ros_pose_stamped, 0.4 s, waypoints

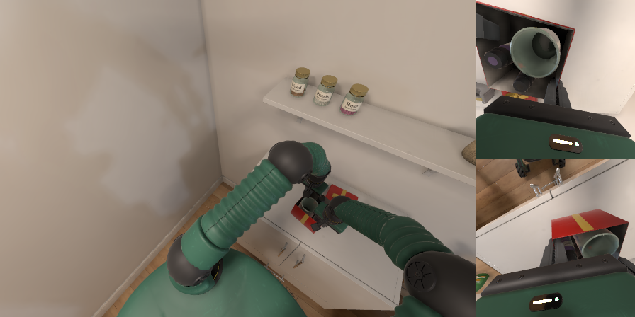R 536 30 978, 23 1 -97, -2 100 1, 3. L 612 159 977, 22 1 -97, -2 100 0, 2. Base. Head 49 51. Camera 86 58 1764, 41 47 -78, 75 -66 0
right_pose: {position: {x: 0.5362, y: 0.0303, z: 0.9782}, orientation: {x: -0.009, y: 0.993, z: 0.004, w: 0.118}}
right_gripper: {position: 0.0025}
left_pose: {position: {x: 0.6119, y: 0.1594, z: 0.9772}, orientation: {x: -0.010, y: 0.994, z: 0.002, w: 0.113}}
left_gripper: {position: 0.0025}
base: {forward: 0.0000, left: 0.0000, turn_left: 0.000}
head: {pan: 0.848, tilt: 0.895}

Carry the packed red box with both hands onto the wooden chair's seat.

right_pose: {position: {x: 0.5197, y: -0.0375, z: 1.0119}, orientation: {x: -0.016, y: 0.993, z: 0.002, w: 0.114}}
right_gripper: {position: 0.0002}
left_pose: {position: {x: 0.5946, y: 0.0919, z: 1.0104}, orientation: {x: -0.015, y: 0.994, z: 0.002, w: 0.112}}
left_gripper: {position: 0.0000}
base: {forward: 0.0000, left: 0.0001, turn_left: 0.000}
